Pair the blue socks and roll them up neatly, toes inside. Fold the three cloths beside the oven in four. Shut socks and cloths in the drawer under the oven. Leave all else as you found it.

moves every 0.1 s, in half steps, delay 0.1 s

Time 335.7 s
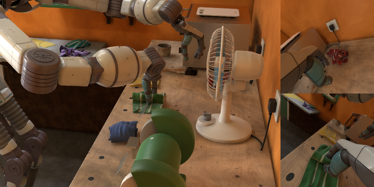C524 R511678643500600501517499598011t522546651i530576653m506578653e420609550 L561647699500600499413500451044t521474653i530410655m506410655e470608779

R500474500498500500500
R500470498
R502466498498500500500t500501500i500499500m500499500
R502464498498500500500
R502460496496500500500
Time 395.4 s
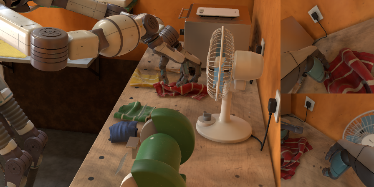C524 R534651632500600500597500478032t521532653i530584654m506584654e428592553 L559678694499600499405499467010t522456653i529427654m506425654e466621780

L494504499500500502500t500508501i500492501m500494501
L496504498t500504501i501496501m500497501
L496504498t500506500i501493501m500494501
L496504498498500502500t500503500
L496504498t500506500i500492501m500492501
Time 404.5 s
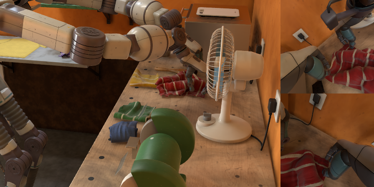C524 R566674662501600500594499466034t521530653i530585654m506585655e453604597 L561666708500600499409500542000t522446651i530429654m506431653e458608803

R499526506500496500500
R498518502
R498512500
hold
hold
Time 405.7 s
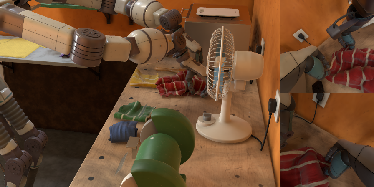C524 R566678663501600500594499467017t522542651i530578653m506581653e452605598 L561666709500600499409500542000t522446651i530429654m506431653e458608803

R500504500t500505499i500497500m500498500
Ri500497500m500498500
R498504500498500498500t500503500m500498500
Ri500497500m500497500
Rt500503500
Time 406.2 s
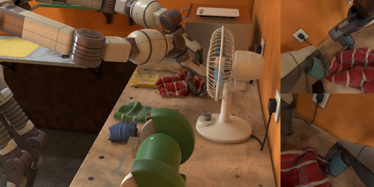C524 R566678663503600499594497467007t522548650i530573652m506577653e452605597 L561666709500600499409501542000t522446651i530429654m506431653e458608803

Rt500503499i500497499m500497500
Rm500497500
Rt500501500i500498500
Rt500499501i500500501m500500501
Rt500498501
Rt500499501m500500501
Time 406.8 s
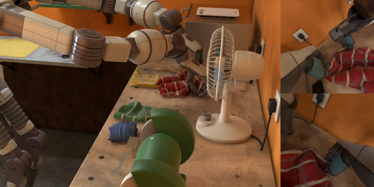C524 R566678663503600499594497467002t522550650i530571653m506573653e452605597 L561666709500600499409501542000t522446651i530429654m506431653e458608803

Rt500503500i500498500m500498500
R500504500500500500500i500497500
Rt500505499i500496500m500498500
R498502500500500498500i500496499m500498500
Rt500506498i500495498m500497499
hold
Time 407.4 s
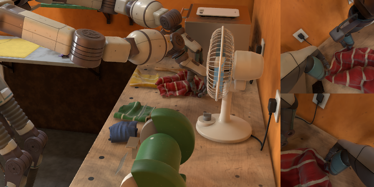C524 R566678663504600499594496467000t522551651i530570653m506570653e452606597 L561666708500600499409500542000t522446651i530429654m506431653e458608803

R500502500500500498500
hold
Rm500499500
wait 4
R500494498
R500488498498498500500
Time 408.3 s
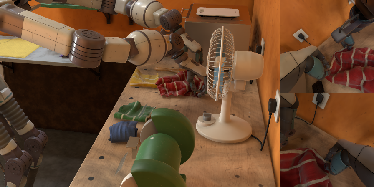C524 R566678663505600499594495467000t522551651i530570653m506570653e452606596 L561666709500600499409500542000t522446651i530429654m506431653e458608803

R500482498
R498480498500498500500
R498476496
R498476496500496502500
R498474496e501480488 L500494500
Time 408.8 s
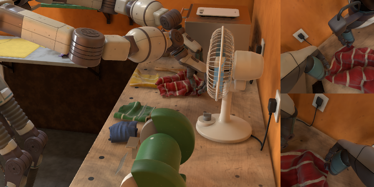C524 R566672663505600498595494469000t522551651i530570653m506570653e452603594 L561666709500600499409500542000t522446651i530429654m506431653e458608803

R498472496500496502500e499478486 L502488500
R497468494500496500500e499480486 L504482498
R497466494502496500500 L504478498500498500500
R495466492502496502500 L502478498
R495464492500496502500 L504476500
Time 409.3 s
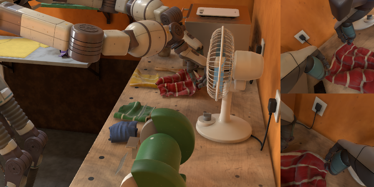C524 R565664661505600499596495473000t522551651i530570653m506570653e451598590 L562662708500600499409501541000t522446651i530429654m506431653e459607803

R496462494500496502500 L506472497500498502500
R496462494500494502500 L506470497
R495460490e497476484 L506466497500498500500
R495460490500496502500e497474484 L506466497
R495456492500494502500e497476484 L504464498502498500500
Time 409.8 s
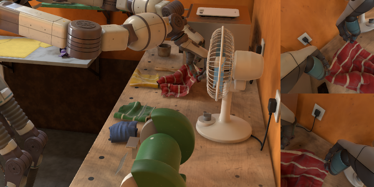C524 R563653659503600499597497477000t522551651i530570653m506570653e451592586 L563654708500600499408500540000t522446651i530429654m506431653e460603802

R493460493500494502500e497480484 L504464498
R495456490500494500500e495478484 L508458497500498500500
R495456490e495478484 L508460497
R495458492500496502500e495478486 L506458496500498500500
R493462493500494502500e497480488 L504462496500496500500
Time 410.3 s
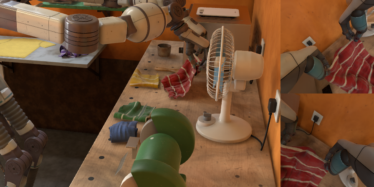C524 R562642657503600499598497482000t522551651i530570653m506569653e449587582 L565643707500600500408500539000t522446651i530429654m506431653e463599801

R495454492500494502500 L508456497
R495458490500496502500 L506456497500498500500
R495462492500496502500 L506458497
R495460492500494502500 L506460497500498500500e508476495
R496462494 L506462497
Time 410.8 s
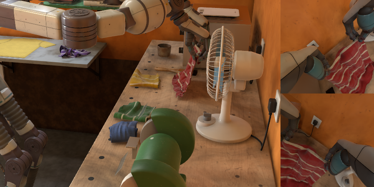C524 R560631655501600499599499487000t522551651i530570653m506569653e448581579 L566632706500600499407500536000t522446651i530429654m506431653e465594799

R496462494500496500500 L506460497500498500500
R496464496502496500500 L506462497500498500500
R497466494502496502500e495478492 L504464498500498500500
R497470494500496502500 L504468498502498500500
R497470494500496500500 L504468498500498500500
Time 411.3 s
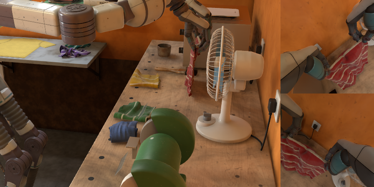C524 R559621653501600500600499491000t522551651i530570653m506569653e447576577 L567621705500600499406500534000t522446651i530429654m506431653e466589797

R498474496 L504472498500498500500
R500474496500498502500 L504474500
R498476498500496502500 L502474500
R498478498 L502478500500498500500
R500480498500498500500 L502480500
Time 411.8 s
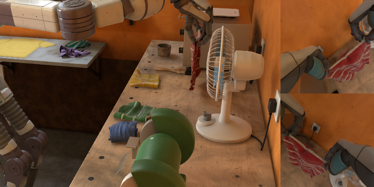C524 R558614652500600500600500494000t522551651i530570653m506569653e447574576 L568614705500600500406500533000t522446651i530429654m506431653e467587796

R500484498 L502484500
L502492500
L500498500
R500500502
hold
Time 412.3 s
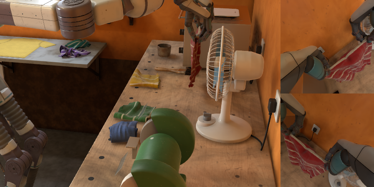C524 R558611652500600500600500495000t522551651i530570653m506569653e447573576 L568611705500600500405500533000t522446651i530429654m506431653e468586795

hold
hold
hold
hold
hold
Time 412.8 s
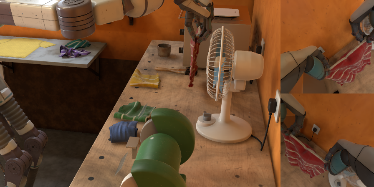C524 R558611652500600500600500495000t522551651i530570653m506569653e447573576 L568611705500600500405500533000t522446651i530429654m506431653e468586795

hold
hold
hold
hold
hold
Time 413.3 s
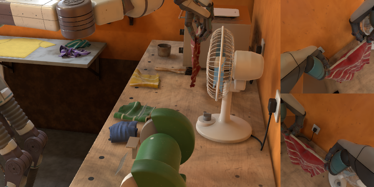C524 R558611652500600500600500495000t522551651i530570653m506569653e447573576 L568611705500600500405500533000t522446651i530429654m506431653e468586795

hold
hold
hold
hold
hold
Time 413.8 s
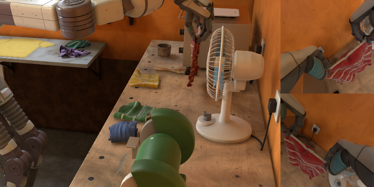C524 R558611652500600500600500495000t522551651i530570653m506569653e447573576 L568611705500600500405500533000t522446651i530429654m506431653e468586795

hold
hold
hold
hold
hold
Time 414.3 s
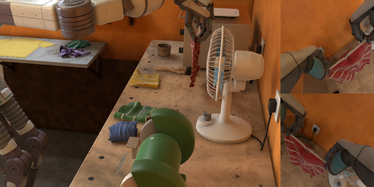C524 R558611652500600500600500495000t522551651i530570653m506569653e447573576 L568611705500600500405500533000t522446651i530429654m506431653e468586795

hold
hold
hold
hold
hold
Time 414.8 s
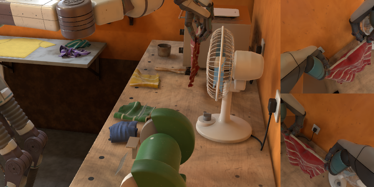C524 R558611652500600500600500495000t522551651i530570653m506569653e447573576 L568611705500600500405500533000t522446651i530429654m506431653e468586795

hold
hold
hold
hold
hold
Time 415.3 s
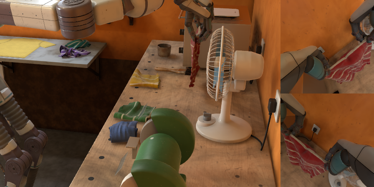C524 R558611652500600500600500495000t522551651i530570653m506569653e447573576 L568611705500600500405500533000t522446651i530429654m506431653e468586795

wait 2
R508508497 L508508499
R514516495 L514516499
R514524497 L516524499
R512524497 L512524499
R502526498e498506496 L502524502500498500500e496504504
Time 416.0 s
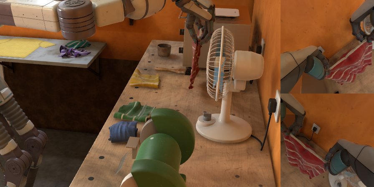C524 R561615652500600500600500495000t522551651i530570653m506569653e448575577 L571615705499600500405500533000t522446651i530429654m506431653e468588794

R490526499 L490526503
R480526500 L480528504
R476530502 L476532506
R474532504500502500500 L474530506
R472530506 L472530504
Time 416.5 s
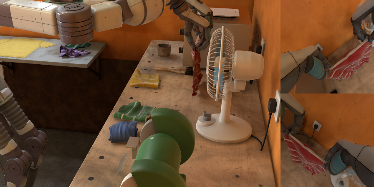C524 R557622652500600500600500494000t522551651i530570653m506569653e445579574 L567622706500600500405500532000t522446651i530429654m506431653e465591798

R470528507 L468530507
R466528507 L466528507
R462528507e488508481 L462526505
R460528505 L460528507e480506530
R460526505 L461526509500498500500
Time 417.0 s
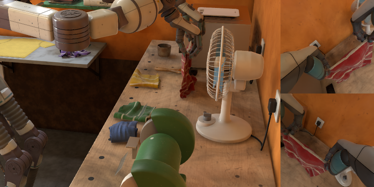C524 R548630653500600500600500494000t522551651i530570653m506569653e442582569 L558631708500600500405500532000t522446651i530429654m506431653e461595805

R459526510 L458524508
R458528508 L456528508
R458528508500502502500 L458528508
R460528507 L462528507
R462526507 L462528507
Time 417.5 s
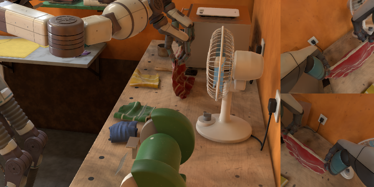C524 R537638656500600500600500493000t522551651i530570653m506569653e439587565 L547638710501600500405501531000t522446651i530429654m506431653e455598812

R462528507e489508487 L463528509500498502500
R462526507 L462526507
R464524507 L464526507
R466526507 L466524507
R468524507 L468524505e483502517
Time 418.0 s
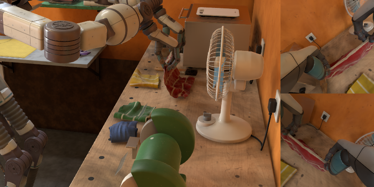C524 R527645658500600500600500493000t522551651i530570653m506569653e436590562 L537645712500600500405500530000t522446651i530429654m506431653e449600818

R470524505 L468522505e484500519
R470520505500502500500 L470520505e485502515
R472520506 L472520504
R476514506 L476516506
R478518504 L476518506498498502500
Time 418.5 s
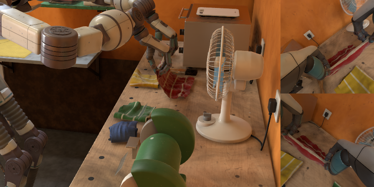C524 R519651659500600500600500492000t522551651i530570653m506569653e434593560 L529651713500600500405500530000t522446651i530429654m506431653e445601822

R480516504 L480514504
R482514504e498502498 L484512501500500500500
R488506503 L490508501
hold
hold
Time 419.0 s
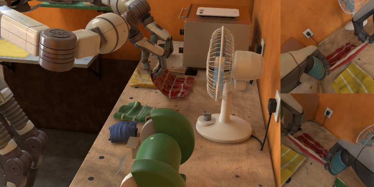C524 R514654660500600500600500492000t522551651i530570653m506569653e433594559 L525654714500600499404500529000t522446651i530429654m506431653e443602823

hold
hold
R508502499500500498500 L506500499500500498500
R514502499499502494500 L514500499499500494500
R516502499499502492500 L518502498497498492500
R518502498499500492500 L520504498497498492500
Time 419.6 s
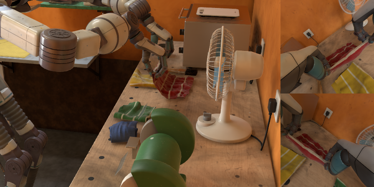C524 R516654660503600500600497491000t522551651i530570653m506569653e433595560 L527654714502600499404502529000t522446651i530429654m506431653e443603823

R522504498499500490500 L522504498497500490500
R524504498499502490500 L524504498497500490500
R524506496499502488500 L526506496497498490500
R526508496499500488500e502504502 L528508496497498488500
R526512496499500488500 L528510496497500486500e500508498
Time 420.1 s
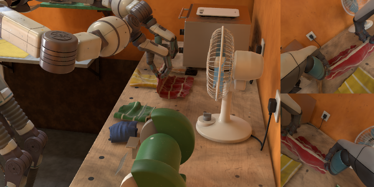C524 R523655659512599499599488490000t522551651i530570653m506569653e434597560 L534655713511599497405511528000t522446651i530429654m506431653e444605822

R528510498499502486500 L528512496495500486500e500506498
R528512498499502486500 L528512496495498486500
R526518496499500486500 L528518496497498488500
R528516496499500486500 L530516497497498486500
R528518496499502486500 L528518496495500486500
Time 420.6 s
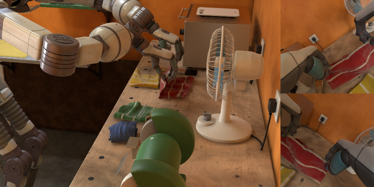C524 R531658658524597498597476490000t522551651i530570653m506569653e434601562 L542659712523597494406523526000t522446651i530429654m506431653e444609821

R526518496499502486500 L526520496495500486500
R524518496499502486500 L526520496497498486500
R524518496499502486500e501514506 L524518496497498488500
R522520496499500488500 L524518496497498490500
R522518496 L522518498
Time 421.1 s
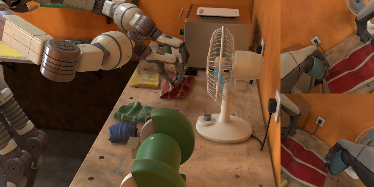C524 R538663657535593496593464489000t522551651i530570653m506570653e434606564 L550664711533594490409535524000t522446651i530429654m506431653e444615818

R520516496500500498500 L520518494500500496500
R518514496 L520516496
R516514497 L518516496
R514512497 L516514499
R512510497 L512510497e505500494
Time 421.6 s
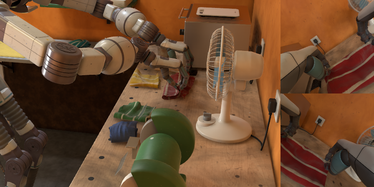C524 R544667656537593496592463489000t522551651i530570653m506570653e435608566 L555668710536593490410537524000t522446651i530429654m506431653e445618815

R506506499 L506506497e504496498
R502502500
hold
hold
R494494501 L496494502
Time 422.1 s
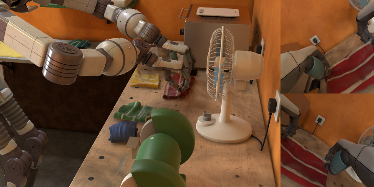C524 R545669656537593496592463489000t522551651i530570653m506569653e435609566 L557669709536593490410537524000t522446651i530429654m506431653e446618814

R488486501500500502500 L490488503500500502500
R484480503500500504500 L484482503501500506500
R482478504501500506500e501478494 L482480504501500506500
R478478504501500508500 L480478504503500506500
R476476504501500508500 L480478504503500506500
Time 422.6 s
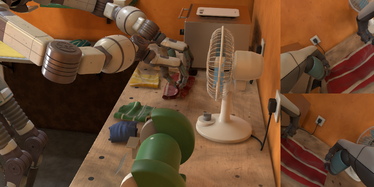C524 R541664656534594496593466489000t522551651i530570653m506570653e435605564 L553665710533594491409534524000t522446651i530429654m506431653e445614817

R472478504501500508500 L478478504501500508500
R472476504501500508500 L476476504503500508500
R468474505501500508500 L474474504503500508500
R466474505501500508500e499478490 L472476504503500508500
R466476505501500508500e499478492 L472476504503500508500
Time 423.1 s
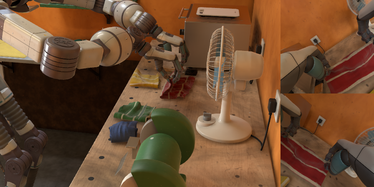C524 R533658658527596497595472488000t522551651i530570653m506569653e434601562 L546659711527596493407528524000t522446651i530429654m506431653e444610820

R466480507501500508500e499484494 L472478504501500508500
R468488507501500508500e497490494 L474482504501500508500
R468496507501500508500e498494496 L474488504503500508500
R472498504501500508500 L476490504503500508500
R472502506501500506500 L476496504
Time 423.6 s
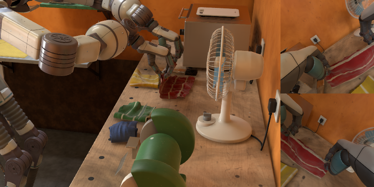C524 R523654659521598498597479488000t522551651i530570653m506569653e433598560 L538654712520598494405521525000t522446651i530429654m506431653e443606822

R476504504501500506500 L478498504501500506500
R480506504 L480500502
hold
R496502500500500502500 L496502500502500502500
hold
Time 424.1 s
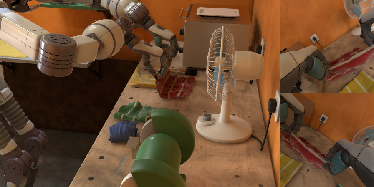C524 R518655660518598498598482488000t522551651i530570653m506569653e432599560 L534654713517598495405518525000t522446651i530429654m506431653e442605823

hold
hold
hold
R508500499 L508500499
R514502499500500498500 L516502499500500498500
R518504496 L520504498498502498500
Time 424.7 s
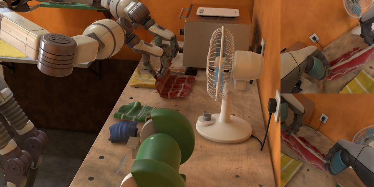C524 R519655660517598498598483488000t522551651i530570653m506569653e433599560 L535654713517599495405517525000t522446651i530429654m506431653e443606823

R518506496500502498500 L520506496498502498500
R520506498500502496500e506498505 L520506496500500496500e507500493
R522508498 L522510496500500496500
R522510496500500496500 L524510498500502496500
R524514498500500496500 L526512498498502496500
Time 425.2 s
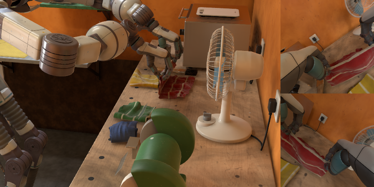C524 R525657659520598498597480487000t522551651i530570653m506569653e434600561 L540656712519598494405520526000t522446651i530429654m506431653e445607821

R524518498500502496500 L526516496498500496500
R524518498500502496500 L526520496500500496500
R524520496499500494500 L524522496500500496500
R524522496499500494500 L524524496497500494500
R524522496e505508510 L524522496
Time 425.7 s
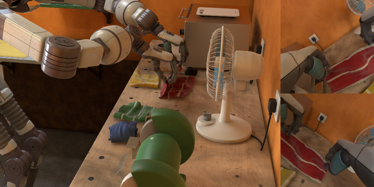C524 R532662658523597497596476487000t522551651i530570653m506569653e435604564 L548661711522597493406523526000t522446651i530429654m506431653e446610818

R524520498500502496500e507504509 L524522496500502496500
R526518496 L524522496500502496500
R524522496500500496500 L524526496498500496500
R524518494499500494500 L522522496498500496500
R520520496 L520522496500502496500e505506490
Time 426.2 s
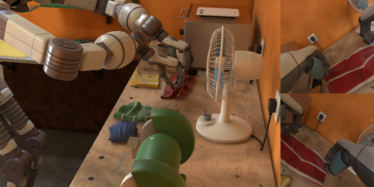C524 R539667657527596496595473486000t522551651i530570653m506569653e436606566 L554667710525596492407526527000t522446651i530429654m506431653e447614814

R518518496500502496500 L516520497500502496500
R514518499 L514520499500500496500
R510520499500500496500 L510524499500500496500
R510518499500500496500 L508520499
R506516497 L506518497498500496500
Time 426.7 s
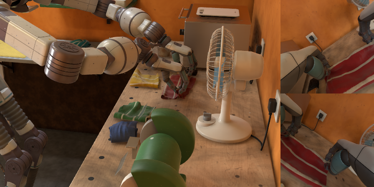C524 R543672657530595496594470486000t522551651i530570653m506570653e436609569 L558673709528596491408530527000t522446651i530429654m506431653e448617812

R504514498500500498500 L504514498
R502508500 L502510500
hold
R500500500
hold
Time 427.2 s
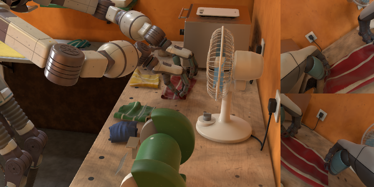C524 R544675656531595496594469486000t522551651i530570653m506569653e436611569 L559676709530595490409531527000t522446651i530429654m506431653e448619812

hold
hold
R502500500500500504500 L500500500502500504500t501493498
R502500500501500506500i499495499 L500500500503502506500t500500499i500504499m500499501
R502498500501500506500t500502499i499497499m501500500e506486501 L502498498503502506500t500509501i500499500m500496501
R500500500501500506500t500495501i500502500m500503501 L502500500503500506500t499510502m500497501
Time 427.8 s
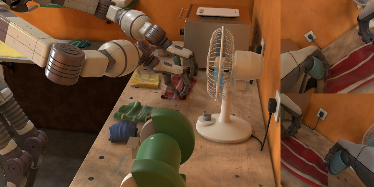C524 R544675656527596496595473486000t522551651i529570653m506570653e437609569 L559676709526596492408527528002t522451652i530429654m506428654e449617811

R502494500501498508500t500489502i500506501m500507501 L502496500503500508500t500512502i500495501m500495501
R500494500501498508500t500490503m500505502 L500494500503500508500t500506501i500497501m500498501
R500490498503498506500t500491502i500507501m500506501 L502488500501500506500t500506500i500495500m500495500
R500488498503500506500t500496501i500503501m500502501 L500486500501500506500t500501500i500499500m500499500
R502482498501500508500t500495500i500505501m500505500 L500484500503500508500t500503500i500497500m500496500
